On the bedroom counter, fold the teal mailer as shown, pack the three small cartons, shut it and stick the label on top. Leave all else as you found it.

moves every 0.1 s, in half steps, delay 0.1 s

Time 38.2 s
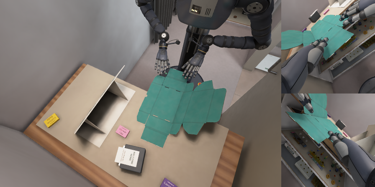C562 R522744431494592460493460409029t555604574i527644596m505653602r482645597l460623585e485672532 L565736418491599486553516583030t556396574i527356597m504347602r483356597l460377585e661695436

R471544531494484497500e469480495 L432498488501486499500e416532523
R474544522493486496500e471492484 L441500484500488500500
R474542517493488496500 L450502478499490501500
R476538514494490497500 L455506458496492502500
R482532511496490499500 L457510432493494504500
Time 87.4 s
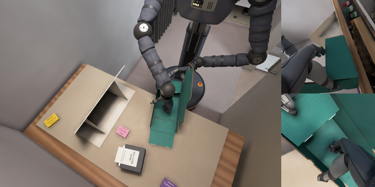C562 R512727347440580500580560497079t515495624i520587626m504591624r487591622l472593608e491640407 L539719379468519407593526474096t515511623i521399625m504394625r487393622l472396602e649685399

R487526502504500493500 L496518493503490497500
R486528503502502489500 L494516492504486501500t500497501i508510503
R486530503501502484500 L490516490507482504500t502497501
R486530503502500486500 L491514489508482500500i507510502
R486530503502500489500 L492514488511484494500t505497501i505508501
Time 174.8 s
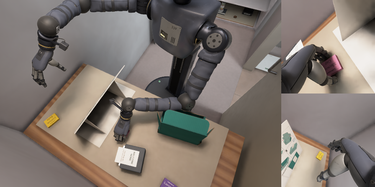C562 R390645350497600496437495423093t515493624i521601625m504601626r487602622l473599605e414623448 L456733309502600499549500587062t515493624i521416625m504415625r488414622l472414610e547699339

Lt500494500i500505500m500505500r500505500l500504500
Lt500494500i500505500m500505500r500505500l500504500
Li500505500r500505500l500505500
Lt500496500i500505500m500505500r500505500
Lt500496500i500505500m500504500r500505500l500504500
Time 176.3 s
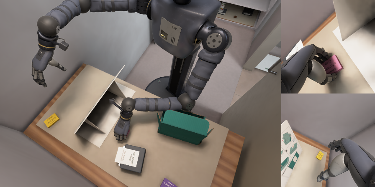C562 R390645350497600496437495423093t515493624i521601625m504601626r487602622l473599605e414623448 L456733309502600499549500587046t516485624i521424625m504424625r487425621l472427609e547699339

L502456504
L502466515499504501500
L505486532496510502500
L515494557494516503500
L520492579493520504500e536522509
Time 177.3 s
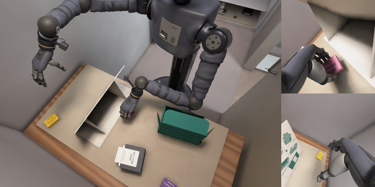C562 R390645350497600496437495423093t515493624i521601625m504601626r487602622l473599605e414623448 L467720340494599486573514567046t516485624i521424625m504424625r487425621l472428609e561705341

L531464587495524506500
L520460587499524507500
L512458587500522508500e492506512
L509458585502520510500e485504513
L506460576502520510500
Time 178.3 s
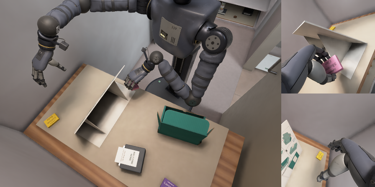C562 R390645350497600496437495423093t515493624i521601625m504601626r487602622l473599605e414623448 L473704373478597489587525542046t515485625i521425625m504424625r487425621l472428609e559708348

hold
B500500502
B500500508
B500500518
B500500528
R504500496 B500500536
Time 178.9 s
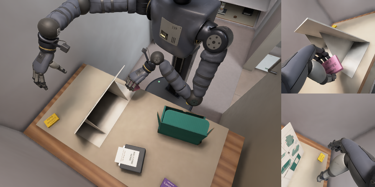C562 R394645343497600495441494420093t515493624i521601625m504601626r487602622l473599605e413623441 L476704370479597488585524547046t515485625i521425625m504424625r487425621l472428609e563708348

L503500497 B500500544
B500500551
R501500499 B500500558
B500500564
B500500569
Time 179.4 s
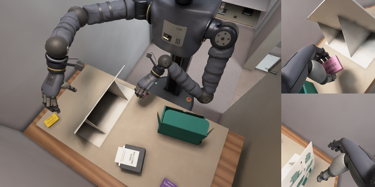C562 R417645313498600495459495409093t515493624i521601625m504601626r487602622l473599605e415623414 L491704357482597484574524563046t515485625i521425625m504424625r487425621l472428609e581708354

B500500573
R503498500 B500500576
B500500579
B500500580
B500500580
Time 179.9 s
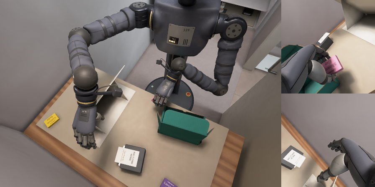C562 R458645281500600495487495401093t515493624i521601625m504601626r487602622l473599605e427623376 L517704344487597479552524582046t515485625i521425625m504424625r487425621l472428609e603708367

B500500579
B500500577
B500500574
B500500570
B500500565
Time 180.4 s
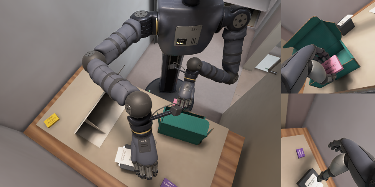C562 R507645262501600495516495401093t515493624i521601625m504601626r487602622l473599605e449623344 L544704339494597476526524593046t515485625i521425625m504424625r487425621l472428609e620708386

B500500559
B500500552
R497500500 B500500544
B500500536
B500500528
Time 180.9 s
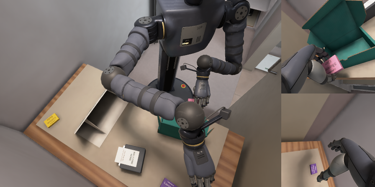C562 R540645257502600495534495406093t515493624i521601625m504601626r487602622l473599605e468623327 L563704341498597476508525597046t515485625i521425625m504424625r487425621l472428609e628708401

R497500500 B500500519
R496500502 L497500500 B500500510
hold
hold
hold
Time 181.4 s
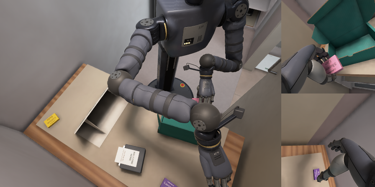C562 R547645257502600495538495408093t515493624i521601625m504601626r487602622l473599605e472623325 L566704341499597475505525597046t515485625i521425625m504424625r487425621l472428609e629708404

R500500500
hold
hold
hold
R494514497500496500500 L494502489503504500500
R488530492499494501500 L488504475507506498500
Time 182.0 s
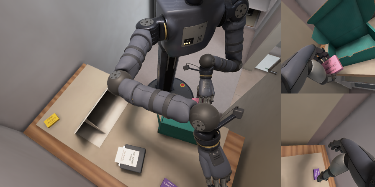C562 R546645257502600495538494408093t515493624i521601625m504601626r487602622l473599605e471624325 L566705341499597476505524597046t515485625i521425625m504424625r487425621l472428609e629708403

R481554485500488503500 L479506455511512497500
R475572480499484504500 L468506440514516497500
R469584477499482504500 L465508432515518495500
R469588477499480504500 L463510428515520495500
R467590477499480504500e480534506 L466510430517520497500
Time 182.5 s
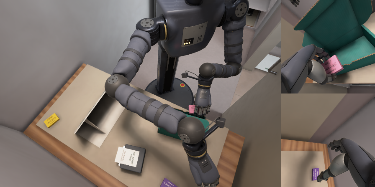C562 R540663253500600494551495414093t515493624i521601625m504601626r487602622l473599605e466634326 L558707327500599488519512597046t515485625i521425625m504424625r487425621l472428609e622702390

R468588478499480504500 L468508437514518497500
R469586477499480504500 L476506453511514497500
R469590477499480504500 L485504469507510498500
R469590477499480504500 L492500485
R471588478499480504500
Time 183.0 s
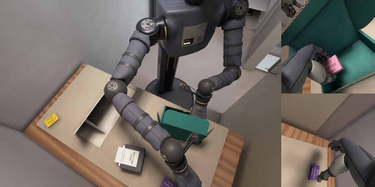C562 R531688246497600493567497425093t515493624i521601625m504601626r487602622l473599605e464644327 L551709314503600499532500595046t515485625i521425625m504424625r487425621l472428609e616696380

R471586478496480504500 Lt499487498r501501500
R468586478496482504500 L501500501
R468586478499482504500
R472578480499482504500
R481558485499486504500
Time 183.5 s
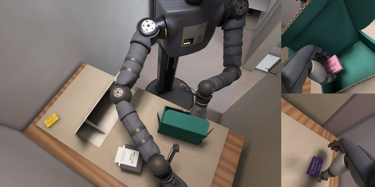C562 R522712240494599491579499439093t515493624i521601625m504601626r487602622l473599605e470656327 L551709314502600499532500595046t515485624i521425625m504424625r488424622l472428609e616696381

R487536491497492503500
R493516496499496501500
R499504499
Lt501487499
hold
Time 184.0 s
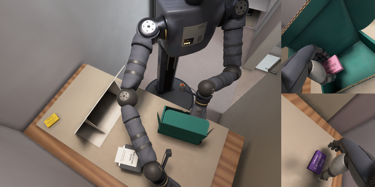C562 R520719238493599490582500443093t515493624i521601625m504601626r487602622l473599605e474658327 L551709314502600499532500595046t515485624i521424625m504424625r488424622l472428609e616696381

hold
hold
R499498501
hold
R500498500
hold
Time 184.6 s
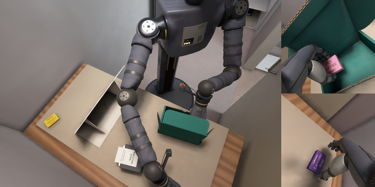C562 R520719238493599490582500443093t515493624i521601625m504601626r487602622l473599605e473658327 L551709314502600499532500595046t515485625i521424625m504424625r488424622l472428609e616696381

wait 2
R500508500 L498510496
R500520500e506502500 L495524490
R500534500500498500500 L495544487
R500544500 L497558486
R501548501 L498566490
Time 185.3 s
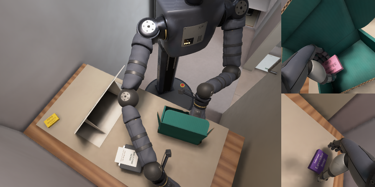C562 R520725238493599490583500444093t515493624i521601625m504601626r487602622l473599605e476661327 L550716312502600499532500595046t515485625i521424625m504424625r488424622l472428609e615698383

R500540500 L500566497
R501526501 L501556501
R499514501t500503500i500495500m500497500r500496500l500488504 L501544501
R500506500t500504500i500494501m500496500r500495500l500484504 L500530500e506502505
Rt500504500i500494500r500495500l500486503 L500516500t501490499i500506499m500502500r500501500
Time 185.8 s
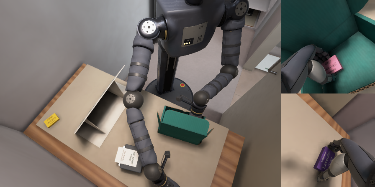C562 R520733238493599490583500444089t515495625i521598625m504599626r487600622l473592607e480664327 L550731311502600499532500595046t515485625i521424625m504424625r488424622l472428609e616701387

Rt500504500i500495500m500496500r500495500l500492501 L500506500t500497500i500502500m500501500
Rt500504500m500496500r500495500l500494500 Lt500501500i500499500m500499500r500499500l500499500
Rt500504500i500495500m500496500r500495500l500494500 Lt500502500i500498500m500498500r500498500l500497500
Rt500503500i500495500m500496500r500495500l500494500 L500500500t500503500i500497500m500497500r500496500l500496500
Rt500503500i500495500m500495500r500495500l500494500 Lt500504500i500496500m500496500r500495500l500495500
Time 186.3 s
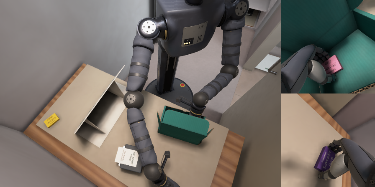C562 R520733238493599490583500444076t515501625i521591625m504593626r487592621l473578609e480664327 L550732311502600499532500595050t515487625i521422626m504422625r488423622l472426609e616701387

Rt500499500i500501500m500495500r500495500l500494500 Lt500509500i500490500m500490500r500489500l501487500
Ri500501500m500495500r500495500l500495500 Lt500507500r500491500l501489500
Rm500495500r500501500l500495500 Lt500504499
Rm500495500r500501500l500495500 Ll500498500
Rt500503500i500498500m500500499r500499500l500516500 Ll500498500
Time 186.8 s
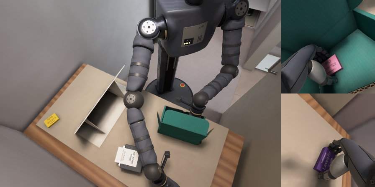C562 R520733238493599490583500444075t515499624i521590625m504587626r487588621l473569609e480664327 L550732311502600499532500595067t515495625i521412626m504412625r488412622l473413609e616701387

Rt500508500i500496500m500499499r500499500 Ll500498499
Rt500513501i500494500m500498499r500498500
Rm500496500
Rt499512501i500493501m500494500r500498500l500499500 Ll499497499
R501498501i500493500l500498500 L500498500
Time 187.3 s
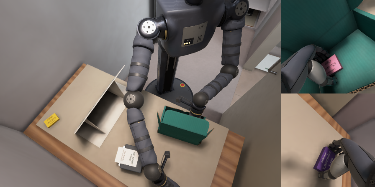C562 R520733238493599490583500444071t516501625i521588625m504588625r487588621l473585609e480664327 L550732311502600499532500595067t515494624i521412626m504412625r488412622l474413610e616701387

R501488501 L500490500
R499474501r500498500 L500476503
R502452507501502499500t500513500i500495500 L499450504
R505434515504506498500 L499430507
R508422527508512497500 L505420518
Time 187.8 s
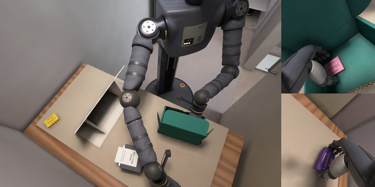C562 R520723239493599491582500442071t515501624i521587625m504587626r487587621l473584609e473660327 L550722311502600499532501595067t515495624i521412626m504412625r488412622l473413610e616699384

R513416536510518495500e444452508 L512424531
R516412545511522494500e446448508 L526442549497498500500
R517412549514522494500 L542462561493496502500t500499500
R516410550515522495500 L561482552485494502500
R517410549514524497500 L575496537477490504500
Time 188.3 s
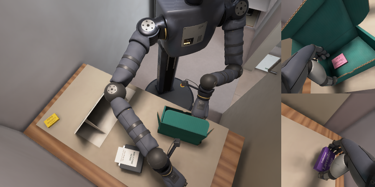C562 R524700252498600503569504428071t515501624i521587625m504587626r487587621l473584609e460647330 L559708323501600492529508595067t515494624i521412626m504412625r488412622l473413610e625701389

R517410549513524495500 L583506528473486505500
R517410549514524494500 L586508525469486507500
R514414549514524494500e485460505 L586508525468486505500e580508602
R517418549511524497500e487460505 L586508525468486505500e575498605
R516432548506524500500e490468505 L586510522468484505500e563494611
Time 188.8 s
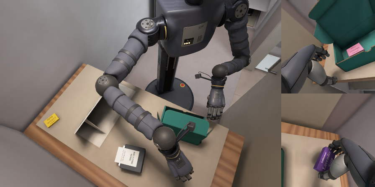C562 R529676266504599514551510414071t515501624i521587625m504587626r487587621l473584609e454637332 L583710329498593463516536592067t515494624i521412626m504412625r488412622l473413610e646704416

R517448546500524503500 L584510524468484505500
R519466547495526506500 L583510523469486504500
R520478549489528509500 L582510524470486505500
R523484552490528507500 L579512533470486505500
R527486556494528503500 L569512543472488504500
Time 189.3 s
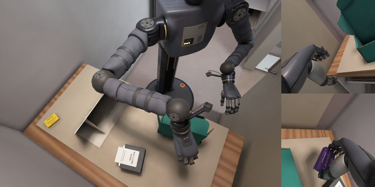C562 R534667279502600507527506404071t515501624i521587625m504587626r487587621l473584609e454632332 L606712335501578438501562578067t515494624i521412626m504412625r488412622l473413610e656700447

R529486560499528499500 L557512553475490501500e486478609
R530486561503526494500 L545510561479490499500e473478606
R532486563505524491500 L536510564484492499500e458480603
R532486565505524491500 L532508563486494498500e448480597
R535484571507526490500 L527508556487494499500e448480583
